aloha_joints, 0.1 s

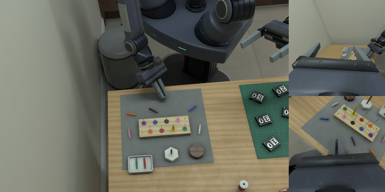R joints -36 55 -12 117 122 26 5, 400 108 29, 22 65 -73, 97 -18 13, 6. L joints 54 -16 -25 130 71 89 22, 284 373 343, 93 -36 -7, -36 -84 -40, 110. Torso joints 498. Camera 987 503 1159, -41 -34 -85, -57 82 -5
[0.949, -0.278, -0.442, 2.266, 1.233, 1.560, 0.377, 1.00, -0.621, 0.954, -0.214, 2.048, 2.132, 0.447, 0.093, 0.06, 0.498]

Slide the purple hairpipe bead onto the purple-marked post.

[0.949, -0.278, -0.442, 2.266, 1.233, 1.560, 0.377, 1.00, -0.769, 0.962, -0.365, 2.043, 2.198, 0.502, -0.191, 0.05, 0.498]
